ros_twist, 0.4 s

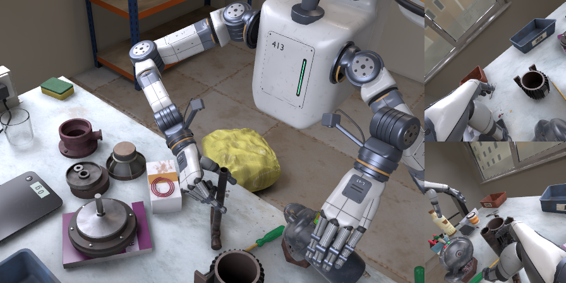R 421 78 154, -34 78 -52, 92 40 0, 50, tips 15 2 124, 15 91 126, 6 44 74, -10 40 66, -21 39 60. L 446 327 246, 0 0 -100, -100 0 0, 96, tips 15 12 123, 21 -106 124, 4 -106 125, -13 -107 122, -28 -104 102. Camera 979 464 874, -60 -47 -64, -64 76 5

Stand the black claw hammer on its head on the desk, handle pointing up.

right_twist: {linear: {x: 0.008, y: -0.019, z: 0.007}, angular: {x: 0.00, y: 0.00, z: 0.00}}
right_gripper: {position: 0.049}
right_thumb: {thumb_x: 0.000, thumb_y: 0.000, thumb_z: 0.000}
right_index: {index_x: 0.000, index_y: 0.000, index_z: 0.000}
right_middle: {middle_x: 0.000, middle_y: 0.000, middle_z: 0.000}
right_ring: {ring_x: 0.000, ring_y: 0.000, ring_z: 0.000}
right_little: {little_x: 0.000, little_y: 0.000, little_z: 0.000}
left_twist: {linear: {x: 0.000, y: 0.000, z: 0.000}, angular: {x: 0.00, y: 0.00, z: 0.00}}
left_gripper: {position: 0.096}
left_thumb: {thumb_x: 0.000, thumb_y: 0.000, thumb_z: 0.000}
left_index: {index_x: 0.000, index_y: 0.000, index_z: 0.000}
left_middle: {middle_x: 0.000, middle_y: 0.000, middle_z: 0.000}
left_ring: {ring_x: 0.000, ring_y: 0.000, ring_z: 0.000}
left_little: {little_x: 0.000, little_y: 0.000, little_z: 0.000}
